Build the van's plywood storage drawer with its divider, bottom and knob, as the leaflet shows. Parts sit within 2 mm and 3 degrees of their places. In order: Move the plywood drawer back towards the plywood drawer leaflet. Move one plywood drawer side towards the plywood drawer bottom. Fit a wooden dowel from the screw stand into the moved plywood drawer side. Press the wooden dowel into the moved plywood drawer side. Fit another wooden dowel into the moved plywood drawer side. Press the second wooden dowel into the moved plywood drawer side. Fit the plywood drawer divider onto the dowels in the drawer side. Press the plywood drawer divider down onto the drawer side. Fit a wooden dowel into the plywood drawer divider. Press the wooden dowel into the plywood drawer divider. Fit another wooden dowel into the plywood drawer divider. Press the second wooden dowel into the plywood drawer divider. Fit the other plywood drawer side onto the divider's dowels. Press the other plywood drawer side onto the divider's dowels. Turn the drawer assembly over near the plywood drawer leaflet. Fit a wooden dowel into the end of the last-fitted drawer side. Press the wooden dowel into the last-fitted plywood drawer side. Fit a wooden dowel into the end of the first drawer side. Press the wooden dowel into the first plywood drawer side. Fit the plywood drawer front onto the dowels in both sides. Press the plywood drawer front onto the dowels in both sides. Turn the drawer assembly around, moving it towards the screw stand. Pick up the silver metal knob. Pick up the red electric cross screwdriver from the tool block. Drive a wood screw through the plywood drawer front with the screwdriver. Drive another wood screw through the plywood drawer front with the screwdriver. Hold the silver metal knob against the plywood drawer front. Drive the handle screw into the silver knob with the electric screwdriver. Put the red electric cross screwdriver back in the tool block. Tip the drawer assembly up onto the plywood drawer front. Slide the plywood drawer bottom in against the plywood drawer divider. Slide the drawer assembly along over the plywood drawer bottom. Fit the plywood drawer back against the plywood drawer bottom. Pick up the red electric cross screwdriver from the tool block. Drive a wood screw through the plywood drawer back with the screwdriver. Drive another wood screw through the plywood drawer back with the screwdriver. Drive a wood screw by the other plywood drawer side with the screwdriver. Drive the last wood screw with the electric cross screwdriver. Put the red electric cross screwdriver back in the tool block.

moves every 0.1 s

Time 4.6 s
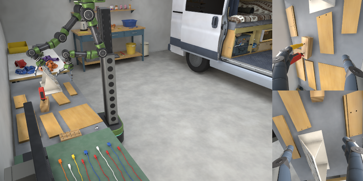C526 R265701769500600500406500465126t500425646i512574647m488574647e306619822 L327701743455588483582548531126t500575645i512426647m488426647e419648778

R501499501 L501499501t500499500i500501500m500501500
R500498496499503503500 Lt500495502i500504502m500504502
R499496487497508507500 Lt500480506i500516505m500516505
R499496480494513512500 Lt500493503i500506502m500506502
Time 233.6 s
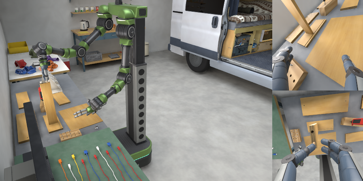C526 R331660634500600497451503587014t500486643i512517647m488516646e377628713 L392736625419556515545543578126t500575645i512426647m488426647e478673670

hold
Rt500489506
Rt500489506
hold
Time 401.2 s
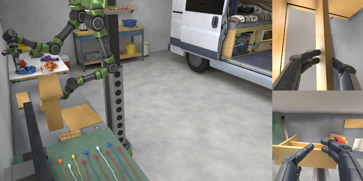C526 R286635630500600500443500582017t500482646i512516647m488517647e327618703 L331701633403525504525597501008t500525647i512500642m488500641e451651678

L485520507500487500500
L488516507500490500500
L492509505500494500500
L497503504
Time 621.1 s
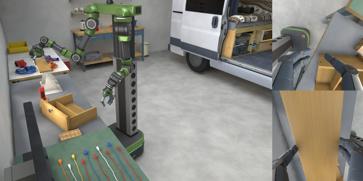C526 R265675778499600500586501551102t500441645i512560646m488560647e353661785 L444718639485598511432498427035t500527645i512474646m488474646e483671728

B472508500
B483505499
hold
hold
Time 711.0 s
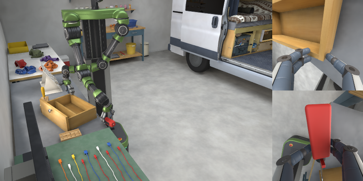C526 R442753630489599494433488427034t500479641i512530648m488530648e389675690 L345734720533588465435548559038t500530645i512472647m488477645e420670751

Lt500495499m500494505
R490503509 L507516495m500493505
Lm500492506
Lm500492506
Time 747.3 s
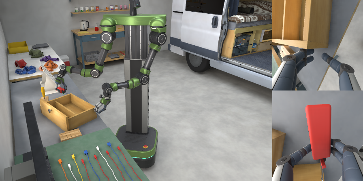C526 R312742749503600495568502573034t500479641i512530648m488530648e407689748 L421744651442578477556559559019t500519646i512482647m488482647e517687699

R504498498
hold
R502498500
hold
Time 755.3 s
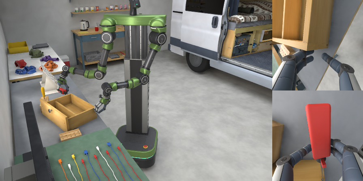C526 R319741743499600495568504573034t500479641i512530648m488530648e416692745 L420744651443578474554559560020t500519646i512482647m488482647e517687699

hold
R512502491
hold
R512502491
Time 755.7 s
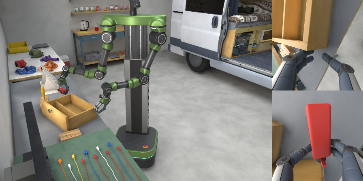C526 R319741743499600495568504573034t500479641i512531648m488531648e417692745 L420744651443578474554559560020t500519646i512482647m488482647e517687699

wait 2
R511503492
R510503493
hold
R511502492
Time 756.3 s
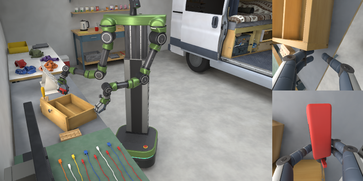C526 R319742743499600494568505573034t500480641i512531648m488531648e417692745 L420744651443578474554559560020t500519646i512482647m488482647e517687699

Li500498501
R512502492
hold
R512502491 Li500498501
R512502491
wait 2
R509502494 L495498507
R505501498 L499498503
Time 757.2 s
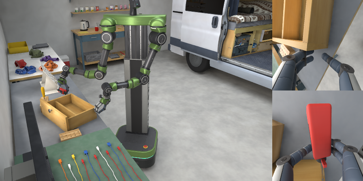C526 R319742742499600494568505573034t500480641i512531648m488531648e417692745 L420744651443578475554559560020t500519646i512481646m488482647e517687699

R502500501 L502498500
R499499505 L505498497
R495498508 L505498497
R492497512 Li500500501
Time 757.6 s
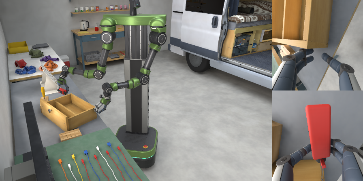C526 R318742744502600494568503573034t500479641i512530648m488530648e414692745 L421744650442578477555559559020t500519646i512480647m488482647e518687699

R493497514 Li500501499
R498498515 Li500502499
R500498511
R501498507 L502499500
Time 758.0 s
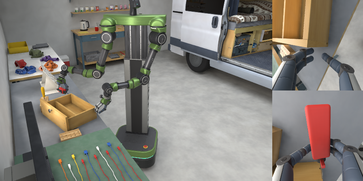C526 R316742748503600495568502573034t500478641i512530648m488530648e412691747 L421744650442578477556559559020t500519646i512482647m488482647e518687699

hold
hold
hold
hold
R497493505 L507499496
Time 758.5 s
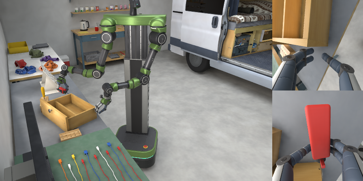C526 R316742749503600495568502573034t500478641i512530648m488530648e412691747 L422744650442578477556559559020t500519646i512482647m488482647e518687699

R494486508 L514499491
R494470508 L525499489
R498456504t500538478i500460482 L534499489
R500447502 L546500490
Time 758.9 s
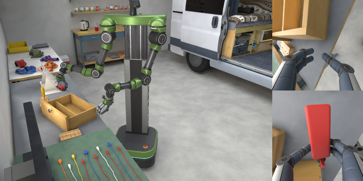C526 R314736751503600495568502573034t500478641i512530648m488530648e409689748 L427744647442578477556559559020t500519646i512482647m488482647e522689699

R502448501 L555499490
R502457500 L556499490
R501468500 L551499492
R501481500 L539500494
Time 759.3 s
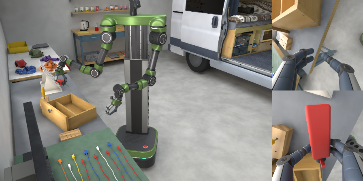C526 R315718751502600495568502573034t500479641i512530648m488530648e406688749 L447744643442578477556559559020t500519646i512482647m488482647e534693704

L527500496
R501497501 L515500497
L508500499
hold
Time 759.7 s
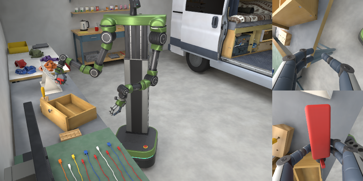C526 R314717751503600495568502573034t500479641i512530648m488530648e405688749 L454744642442578477556559559020t500519646i512482647m488482647e537694706

L502499501
hold
hold
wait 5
B502502503
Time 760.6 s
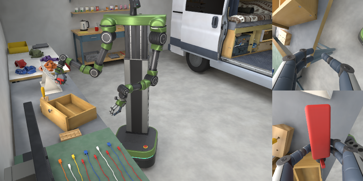C526 R314717751503600495568502573034t500479641i512530648m488530648e405688749 L454744642442578477556559559020t500519646i512482647m488482647e538694706

B510509513
R502498499 B520520526
B529530538
B536537548
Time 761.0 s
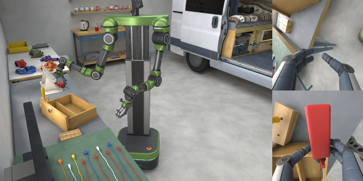C526 R323717723504600495561502579034t500479641i512530648m488530648e412688733 L472744628444578471550559563020t500519646i512482647m488482647e547694700

Rm500460483 B540542554
B541543556
B539542555
B535537550
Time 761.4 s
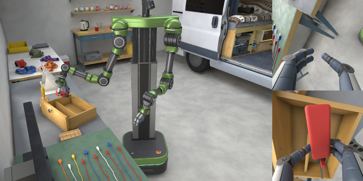C526 R346717672504600496547502588034t500479641i512530648m488530648e432688698 L510744603450578463539559571020t500519646i512482647m488482647e570694688

B529530541
B521521529
B511512516
hold
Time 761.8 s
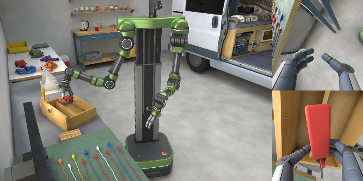C526 R360717652504600496540502592034t500479641i512530648m488530648e445688680 L527744595452578459533559574020t500519646i512482647m488482647e584694684

hold
hold
hold
hold
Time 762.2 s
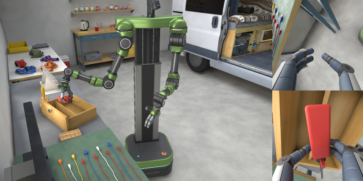C526 R358717653505600496540502591034t500479641i512530648m488530648e445688681 L526744596453578459534559574020t500519646i512482647m488482647e584694684

hold
hold
hold
Rt500538477i500461483
